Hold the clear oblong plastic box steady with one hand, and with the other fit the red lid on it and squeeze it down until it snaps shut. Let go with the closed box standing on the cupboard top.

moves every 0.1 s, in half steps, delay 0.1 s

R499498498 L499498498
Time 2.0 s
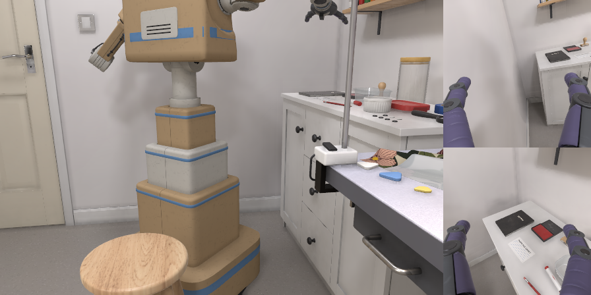C514 R601456606536529589591511460126t500426646i500574647e545428497 L444468728597507523521518404126t500575646i500426647e359488667

Lt500502499i500498499
L498498501t500510494i500490495
R498498501 L498498501t500519488i500480489
Lt500523483i500475484
Lt500519485i500480486
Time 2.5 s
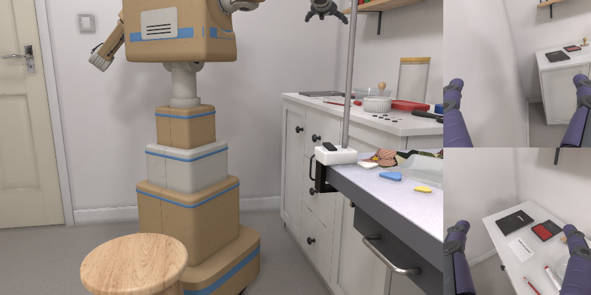C514 R601456606536529589591511460126t500426646i500574647e545428497 L444468728597507523521519404126t500588638i500413640e359488667

Lt500510491
hold
hold
hold
R499502498 L500504500
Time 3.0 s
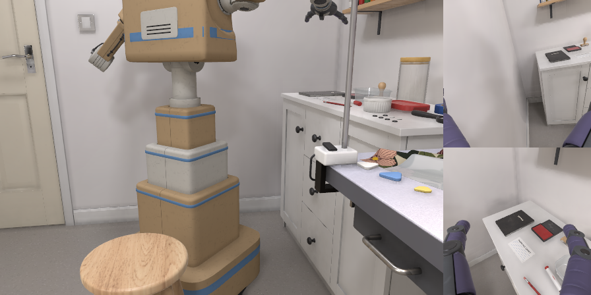C514 R601456606536529589591511460126t500426646i500574647e545428497 L444468728597507523521519404126t500602626i500398629e359488667

R499518498e499492504 L500518500e499518498
R500534500e500494508 L499536498e498534499
R498546501e501508510 L498546499e498546499
R498546501e500518508 L498546501e499546498
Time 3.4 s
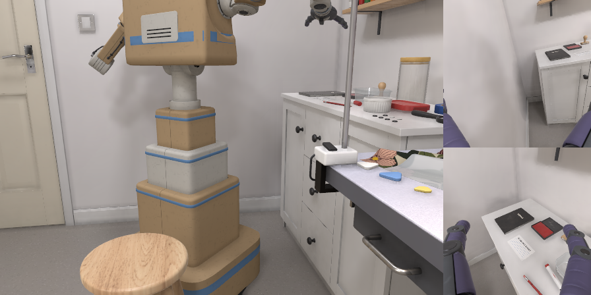C514 R601460606536529589591511460126t500426646i500574647e545428498 L444472728597507523521519404126t500602626i500398629e359491667

R499538498e498518509 L498540501e498542501
R499524498e498510507 L499524498e499530502
Re499500504
R498498499
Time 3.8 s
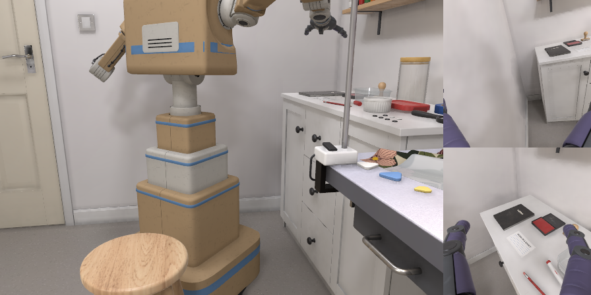C514 R601469606536529589591511460126t500426646i500574647e545431499 L444480728597507523521518404126t500602626i500398629e359500667

hold
hold
R500498500
R502500501502502506500t500505500i500495500
R507506502503504518500
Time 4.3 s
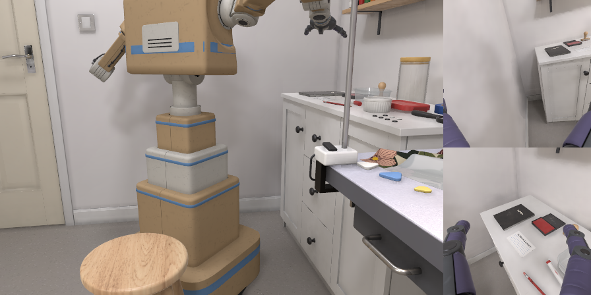C514 R601468606536529589591511460126t500426646i500574647e545430500 L444480728597507523521519404126t500602626i500398629e359500667

R515516502504510536500
R526526505507516560500t500504500i500496500
R535536507508520579500
R542544509505522588500t500501500i500499500
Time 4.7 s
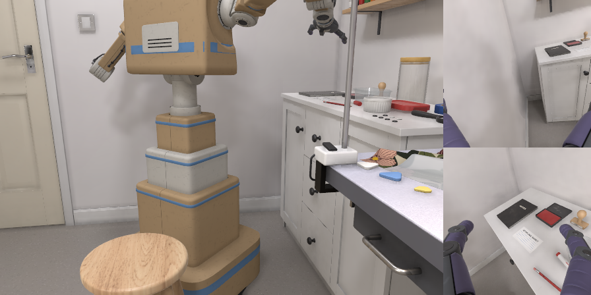C514 R604471606534533588585529456121t500431646i500568647e550429502 L444480728597507523521519404126t500602626i500398629e359500667

R547548505500524594500t500506502i500489502
R552550500494526595500t500501500i500497500
R552550493492528594500t500507501i500488502
R551548488489530591500t500499499i500501499
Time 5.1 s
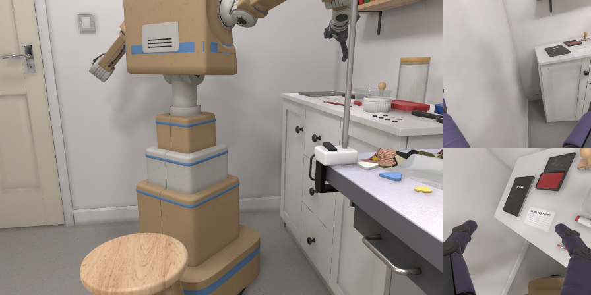C514 R614482607519551584536576445108t500436647i500560648e562431508 L444480728597507523521519404126t500602626i500398629e359500667

R551548481486534587500t500498499i500505499
R550544477483536580500
R545540477484534567500i500505499
R531528479487526549500
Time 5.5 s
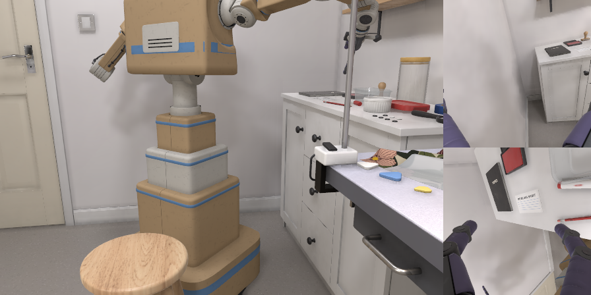C514 R625493604500564577473574438111t500435646i500563647e576439519 L445480729597507523521519404126t500602626i500398629e359500667

R520520482490520532500
R512514484492514521500
R510514485491512519500e526532549
R505514490491510519500e522506541
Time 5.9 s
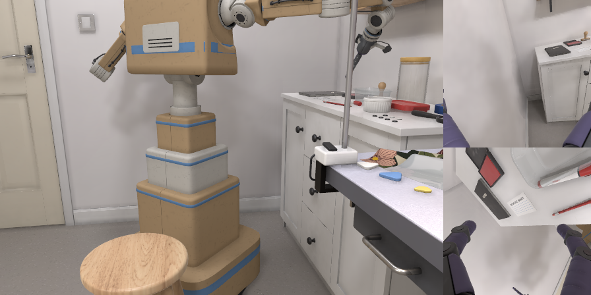C514 R630499600494568573444559441114t500434646i500565647e584452529 L445480728597507523521519404126t500602626i500398629e359500667

R509512489491512519500e514488535
R513512486492514521500e517478539
R519516480492520523500e516478541
R524520476489524526500e520472555
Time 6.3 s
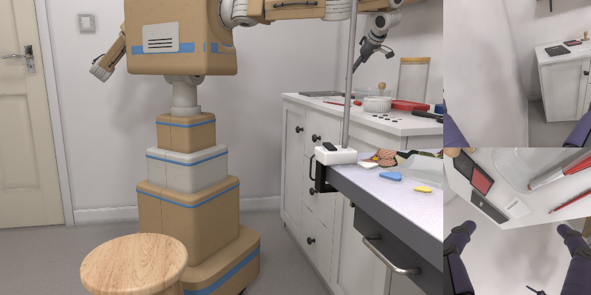C514 R632502598489570571431546444114t500434646i500565647e588451537 L444480728597507523521519404126t500602626i500398629e359500667

R525526472487528529500e521476573
R529522469487532529500e520484584
R535526463487542533500
R537532456486550539500
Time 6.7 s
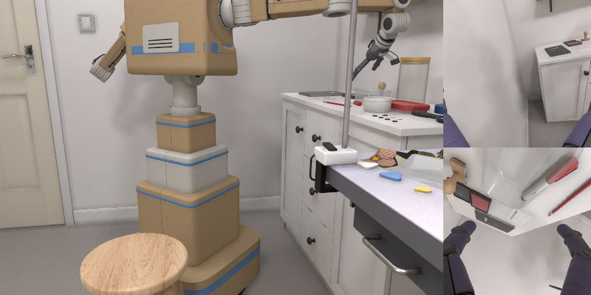C514 R638507593488572568414527457114t500434646i500565647e592446550 L445480728597507523521519404126t500602626i500398629e359500667

R530528460490546536500
R519520472493534527500
R508512485496520514500
hold
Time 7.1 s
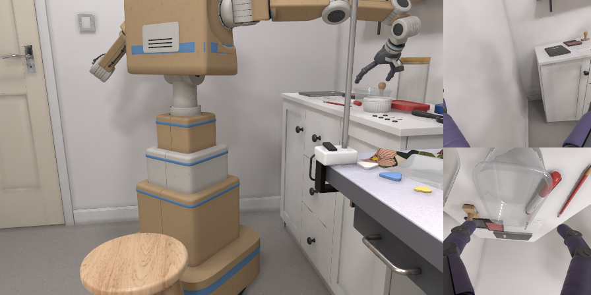C514 R644512586490574567402504481114t500434646i500565647e593450556 L445480728597507523521519404126t500602626i500398629e359500667

hold
hold
hold
hold
R496494499
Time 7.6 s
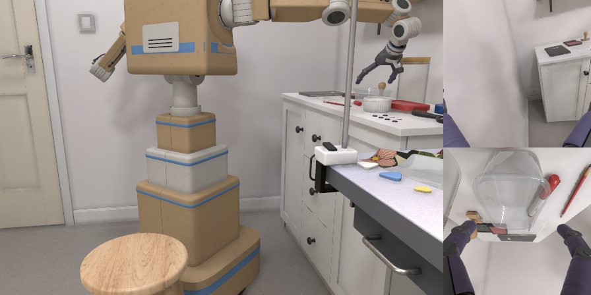C514 R645513585491574566401500487114t500434646i500565647e593451556 L444480728597507523521519404126t500602626i500398629e359500667

R494494500
hold
hold
hold
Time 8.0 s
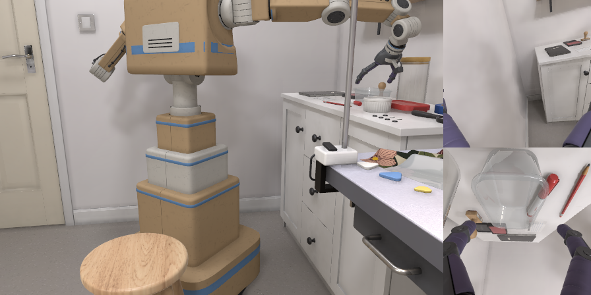C514 R644513585491574566401500487114t500434646i500565647e593450555 L445480728597507523521519404126t500602626i500398629e359500667

R499502502t500502500i500499500
R502510506t500507501i500492501
R504524513t500503500i500497500
R506534519t500506501i500491502
R506538519t500498499i500502499
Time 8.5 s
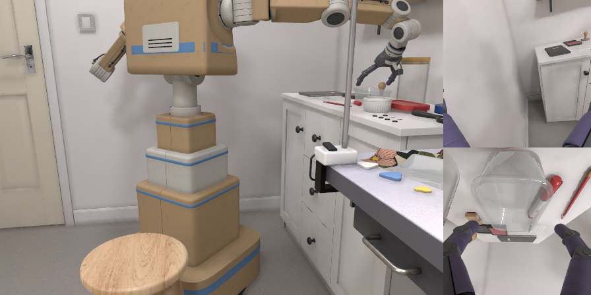C514 R645515586491574566401500487106t500438647i500561647e593452556 L444480728597507523521519404126t500602626i500398629e359500667

R503536518501502498500i500503499
R500526515
R498518509
hold
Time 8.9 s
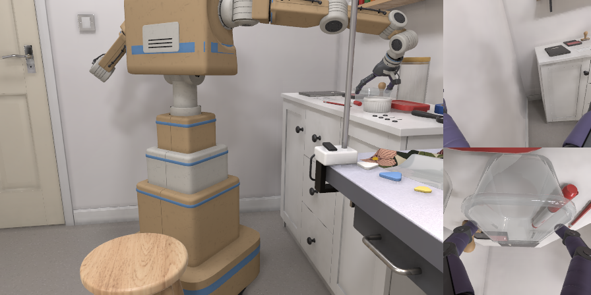C514 R646524590492574567401500488107t500437646i500561647e593457558 L445480728597507523521519404126t500602626i500398629e359500667

R498500501
Re500504508
hold
hold
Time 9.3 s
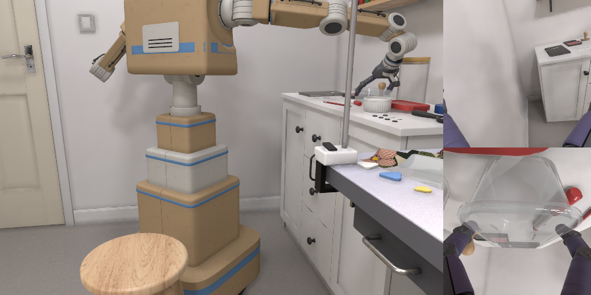C514 R646525591492574567401500488109t500437646i500562647e593458559 L444480728597507523521519404126t500602626i500398629e359500667

Rt500508500i500494500
Rt500514500i500488500
Ri500488500
Ri500488500
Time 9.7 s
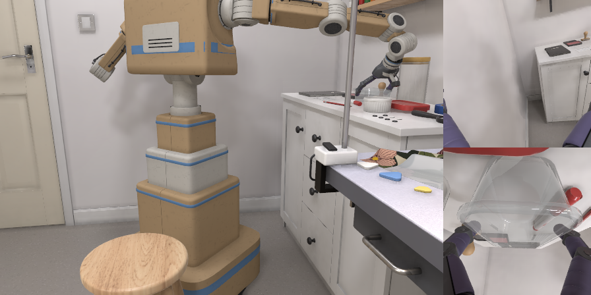C514 R646525591492574567401500488097t500444646i500557647e593459559 L444480728597507523521519404126t500602626i500398629e359500666

Rt500503500i500488500
Rt500503500i500495500
Rt500499501i500499500
Rt500503501i500487499
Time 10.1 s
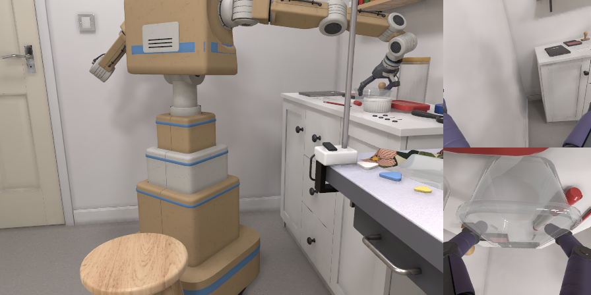C514 R646525591492574567401500488079t500451646i500546647e593459559 L444480728597507523521519404126t500602626i500398629e359500666

Rt500513500i500472496
Rt500522498i500463492
Rt500522498i500465493
Rt500524497i500461491
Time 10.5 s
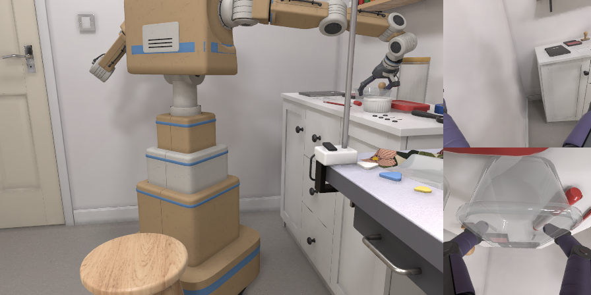C514 R646525591492574567401500488076t500453646i500545646e593459559 L445480728597507523521519404126t500602626i500398629e359500666

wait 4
Rt500519498i500461491
Rt500519499i500462492
Rt500518499i500463492
Ri500464492
R496494499
R496484499t500518499
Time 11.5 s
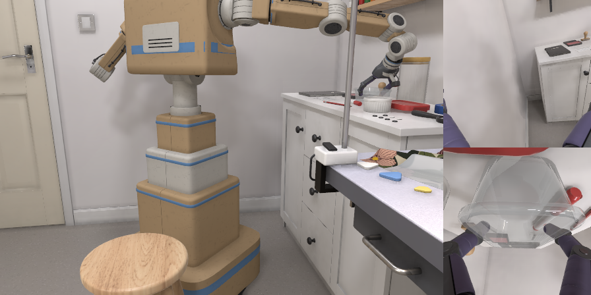C514 R646525591492574567401500488075t500454645i500545647e593459559 L445480728597507523521519404126t500602626i500398629e359500666

R498472501 L499498498
R496456501 L507500496
R491444507 L520504490498502501500
R481446520500502500500t500520498i500460491 L538510481498504501500
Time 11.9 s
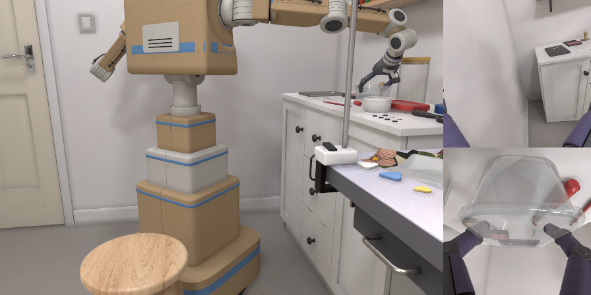C514 R646521591492574567401501488075t500454645i500545647e593455559 L445481728597507522521519404126t500602626i500398629e359500667

R464464533499502502500t500521498i500460490 L553514474496506501500
R450496535501500510500e499500482 L544512479
R462500526500498506500t500520498i500461491e491506424 L527508486499504502500
R485482513499500496500t500519499i500462492e485508404 L517504487
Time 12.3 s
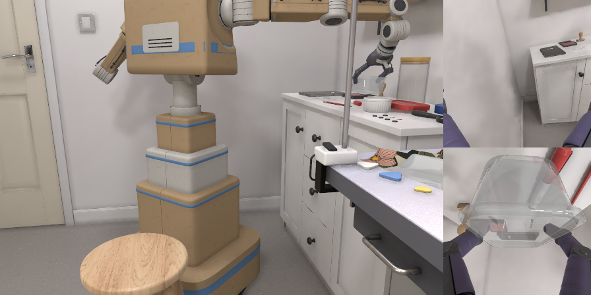C514 R641515597492574567401498490075t500454645i500545647e594452560 L455483724598508519518517403126t500602626i500398629e362503668

R492476509 L515502487
R487486512501502496500t500518499i500463492 L516504491498502501500
R485492515 L517504493
R485492513502502499500t500521498i500461491 L515504494498502501500
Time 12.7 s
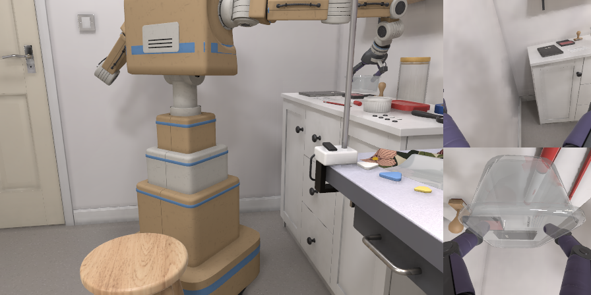C514 R638513599493575566401500490075t500454645i500545647e591454544 L459484722598509518516516403126t500602626i500398629e364504669

R484494515i500460490 L514502492
R483494513500502500500 L516502491500502500500
R483496513t500520498i500461491 L516504491500502500500
R483496513500502500500t500519499i500462492 L516504491498502501500
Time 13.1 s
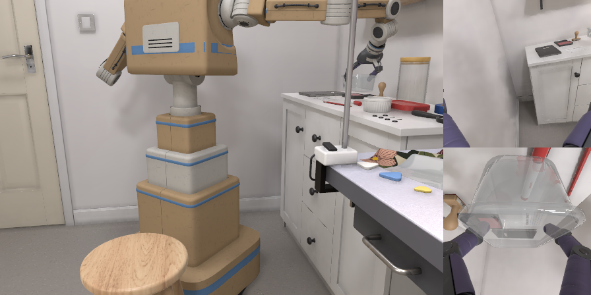C514 R636512602494574567400500491075t500454645i500545647e589455539 L463486720598510517515516402126t500602626i500398629e365505670

R478496519 L519506488498502501500
R455494546500504500500t500518499i500464492 L551514475497506503500
R421492581502508499500 L592526457495510504500
R400490602502510499500t500521498i500460490 L614532448493512504500
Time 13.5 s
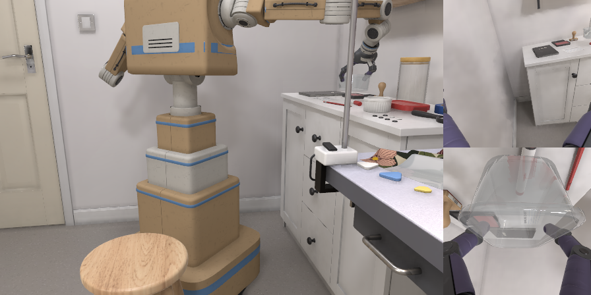C514 R631512608495575566400500493075t500454645i500545647e587454534 L469488717598511514512514402126t500602626i500398629e369507672

R394488608502510499500 L621534444493512504500
R394490610502508501500 L621536444493512506500
R397490606502508501500t500520498i500461491 L621534444493512506500e614536507
R399490604500508500500t500519499i500462492 L621534442493512506500
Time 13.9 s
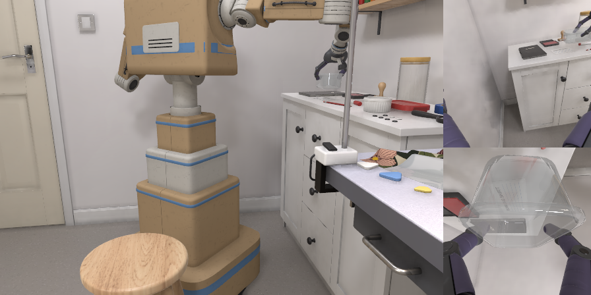C514 R614511627500575566400501499075t500454645i500545647e586456534 L491494707599513506505510401126t500602626i500398629e386514678

R399490604500510500500 L621534442493512506500
R397490606502510499500t500518499i500463492 L619534445493512506500
R397490606502508499500e514532629 L621534444493512504500
R401490603500508500500i500464492e505518640 L616532446493512504500
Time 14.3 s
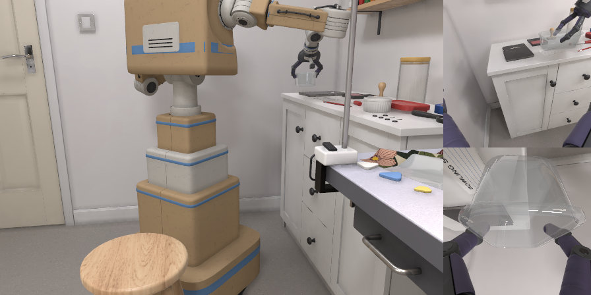C514 R591510651505574567400500507075t500454645i500545647e591464552 L519503694598518496495505400126t500602626i500398629e410519676

R402490601500508500500e493504648 L612532447493510504500
R414492585500508500500e485490629 L599526459495508506500
R430492568500506500500e484478602 L583520470
R451492547500504500500e484472573 L557512482
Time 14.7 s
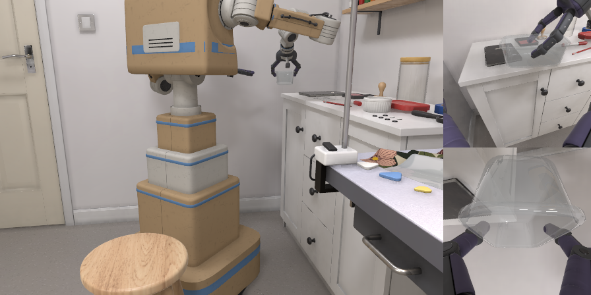C514 R573509672508574566401500512075t500454645i500545647e591466579 L542509684597520487487501401126t500602626i500398629e428518672

R467494530500504500500e489480547 L535508490
R482494516 L515502496500500500500
R491496505
L498498501
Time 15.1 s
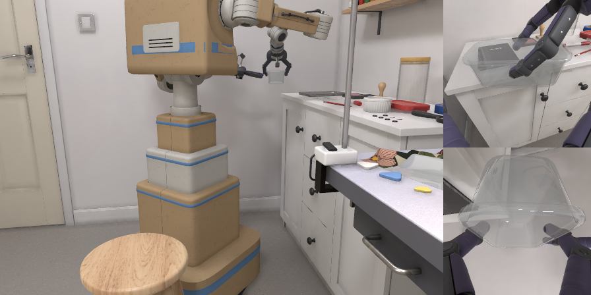C514 R566508679510574566401500515075t500454645i500545647e589462590 L551512682597521487486500401126t500602626i500398629e435516670

hold
L498498501t500495504i500505503
L508500500t500488510i500513508
L520502498
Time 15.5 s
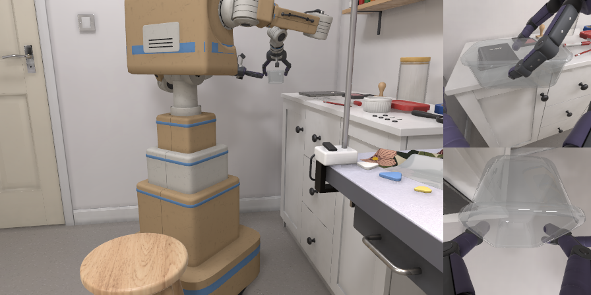C514 R565508679510574566401500515075t500454645i500545647e589462590 L552512682597521487486500401126t500600628i500400631e435516671

L538506495498502501500t500487510i500512508
L554510491t500487509i500510507e544476514
L550508492500502500500t500487508i500513508e539474520
L534506496t500489507i500513508e526480519
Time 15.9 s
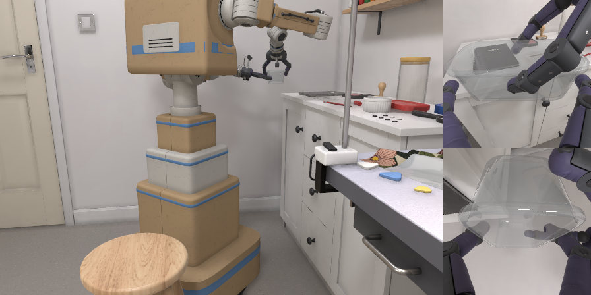C514 R566508679510574566401500515075t500454645i500545647e589462590 L561514680597521485485499401126t500583641i500415640e441513672

L515502500500500500500t500501499i500503501
Rt500521498i500461490 L504498499t500492503i500515506
Rt500522498 Lt500481506i500529508
Lt500475508i500537509
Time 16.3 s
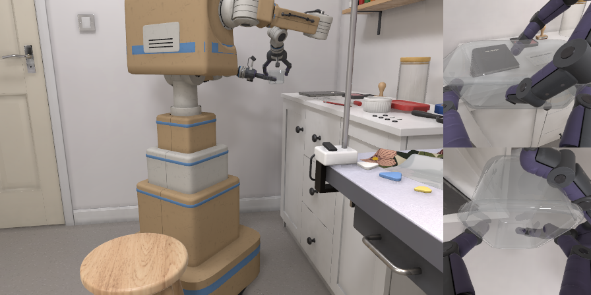C514 R566508679511574566401500515075t500453645i500544647e589462590 L564515680597521485484500401126t500583641i500418642e444511674

hold
Rt500522498i500461490 Lt500475508i500537509
Lt500476508
hold
hold
hold
R498496499500500500500
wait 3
R498496499
hold
hold
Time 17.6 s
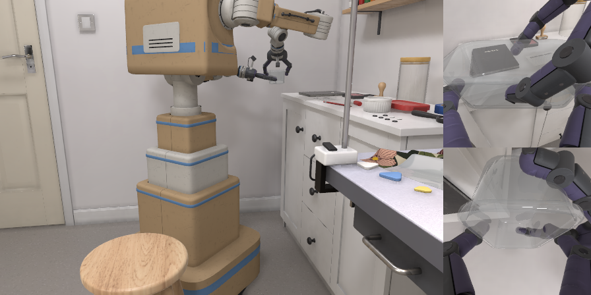C514 R566508679511574566401501515075t500454645i500545647e589462590 L564515680597521485484500401126t500580642i500420642e444511674

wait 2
Rt500512500i500477497
Rt500501500i500498500
Rt500498500i500502500 Lt500475508i500536509
Rt500496500i500503500
Rt500491500i500509500
Rt500482500i500520499
Ri500516499
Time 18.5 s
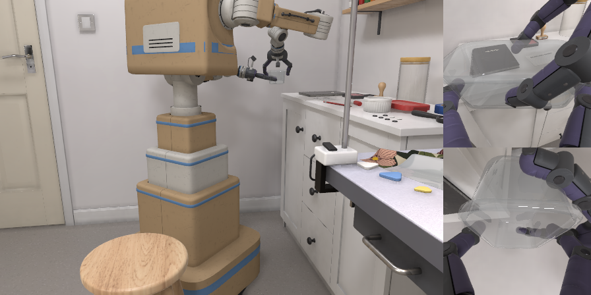C514 R566508679511574566401500515089t500446645i500551647e589462590 L564515680597521485485500401126t500580642i500419642e444511674

Rt500492500i500509499
Rt500500501
hold
hold
Rt500501500
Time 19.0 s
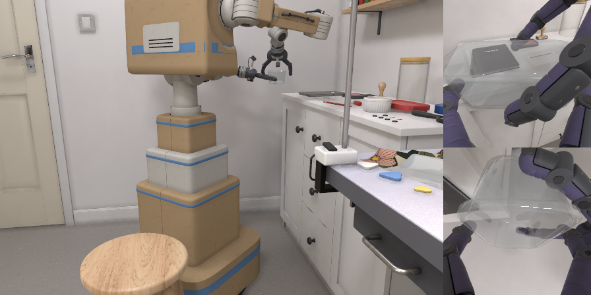C514 R566508679511574566401500515111t500436646i500564646e589462590 L564515680597521485484500401126t500580642i500419642e444511674

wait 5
Li500535509
R496492499502500499500
R494484500504502501500
R498468501509506504500
R511450501517510508500
R529444500523512508500
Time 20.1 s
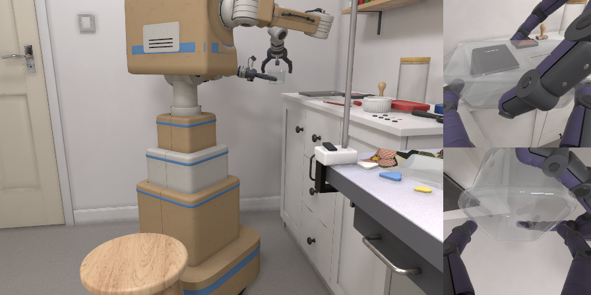C514 R566504679511571569402498518111t500436646i500564646e589461589 L564515680597521485484500401126t500580642i500419642e444511674

R549450498526516505500
R570464497528522502500
R593480490529530500500
R608498477529540498500
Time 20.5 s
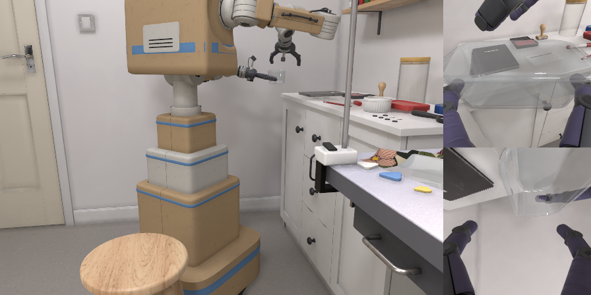C514 R579495679519558579405490530112t500436646i500564646e592462579 L564515680597521485484500401126t500580642i500419642e444511674

R614514463526550495500
R614526447521558494500
R605532430515564494500e493528452
R595534417510566493500
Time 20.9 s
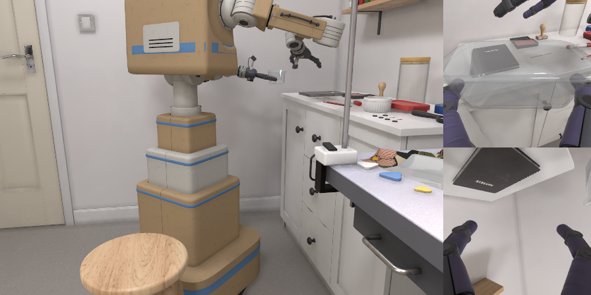C514 R603499671548545575421486559112t500436646i500564646e591470565 L564515680597521485484500401126t500580642i500419642e444511674

R584534407505564494500
R573534400501562496500
R567530391497562497500
R561526385494560500500
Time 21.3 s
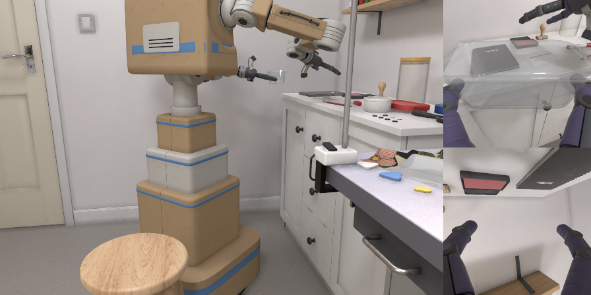C514 R619505654574541553448485584112t500436646i500564646e590473558 L564515680597521485484500401126t500580642i500419642e444511674

R553522379490556503500
R548520376489552505500
R543518373490550507500
R539514374488548510500
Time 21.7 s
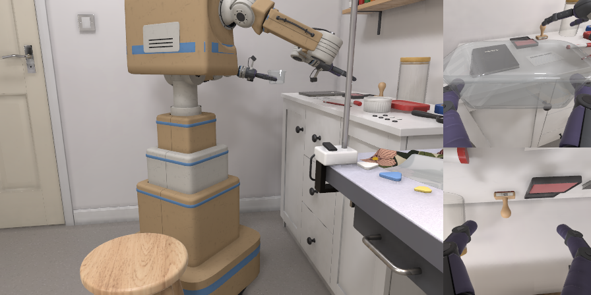C514 R633511625588546515488491599112t500436646i500564646e584483550 L564515680597521485484500401126t500580642i500419642e444511674

R535512369489550513500
R533510370490548517500
R533508370493550519500
R533508370493552521500 Lt500474508i500534509
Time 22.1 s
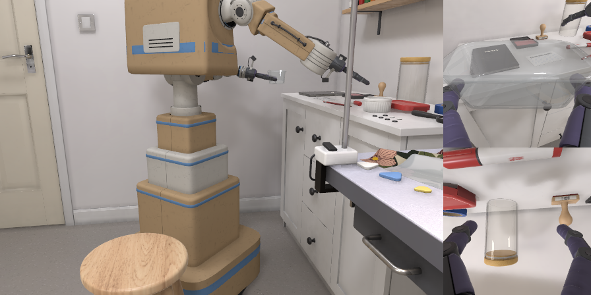C514 R640514601583554487518497598112t500436646i500564646e577491543 L564515680597521485484500401126t500580642i500419642e444511674

R531506377498556523500
R529506390504560522500
R525504407508562521500
R523504429511562516500
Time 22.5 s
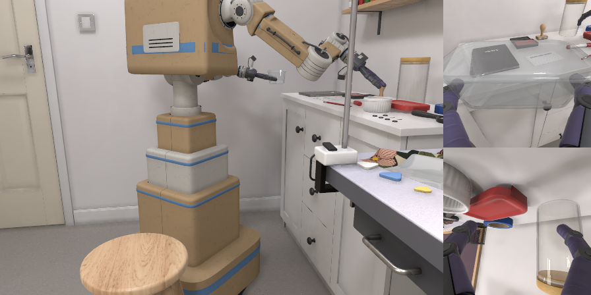C514 R647517573559567455558503582112t500436646i500564646e574495544 L564515680597521485484500401126t500579643i500419642e444511674

R522502448512562513500
R519502463513562509500
R518502476514562504500
R515502487513558501500
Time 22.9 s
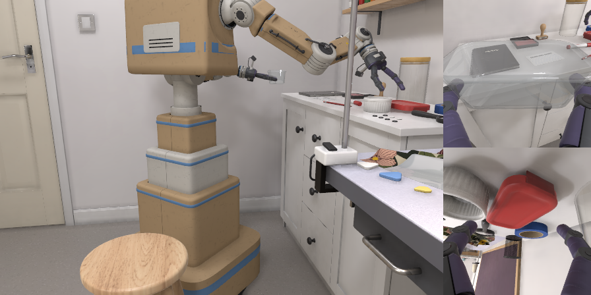C514 R651518563533575443584504554112t500436646i500564646e580491554 L564515680597521485485500401126t500579643i500418642e444511674

R511502495512552499500
R508500498510542497500
R506498498505528496500
R502496499503514497500
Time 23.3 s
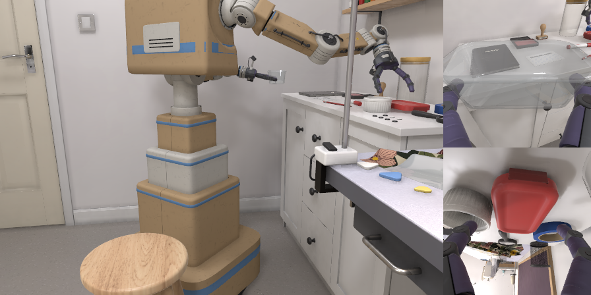C514 R654520561509580441599501517112t500436646i500564646e587482565 L564515680597521485485500401126t500579643i500418642e444511674

R498496499502506499500
hold
hold
hold
hold
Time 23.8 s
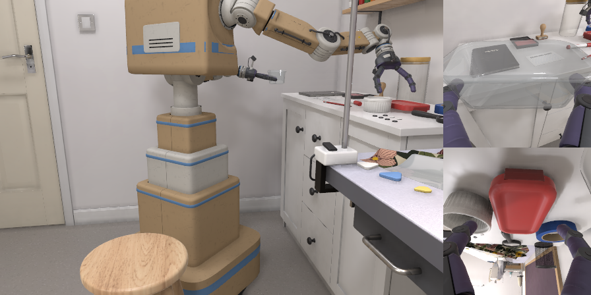C514 R654520561507581442599500512112t500436646i500564646e588479567 L564515680597521485484500401126t500579643i500418642e444511674

hold
R494496500
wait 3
R498502501t500501500i500496501
R501510502502500499500t500506501i500489502
